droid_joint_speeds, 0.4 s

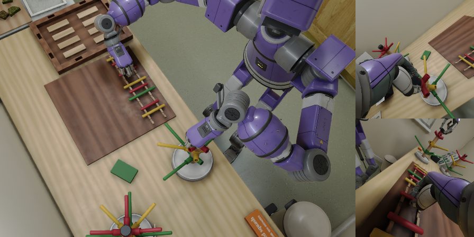R joints 28 67 -8 82 113 -82 -89, 389 -397 26, 3 14 -99, 20 97 14, 7, tips 15 35 124, 24 56 125, 7 56 125, -10 41 65. L joints 107 36 -62 115 71 -99 57, 466 62 261, -16 1 -99, -95 26 16, 23, tips 14 -23 124, 23 -60 125, 6 -63 125, -10 -43 55. Torso joints 457. Base. Camera 817 237 1266, -32 -25 -92, -72 69 6

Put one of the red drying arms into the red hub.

[-0.04, 0.07, 0.07, 0.09, 0.07, -0.01, 0.08, 1.00, 0.002, 0.014, -0.008, -0.002, -0.010, -0.006, -0.001, -0.010, -0.005, 0.000, 0.000, -0.007, 0.00, 0.00, 0.00, 0.00, 0.00, 0.00, 0.00, 0.91, 0.000, 0.000, 0.000, 0.000, 0.000, 0.000, 0.000, 0.000, 0.000, 0.000, 0.000, 0.000, 0.000, 0.000, 0.000, 0.000]
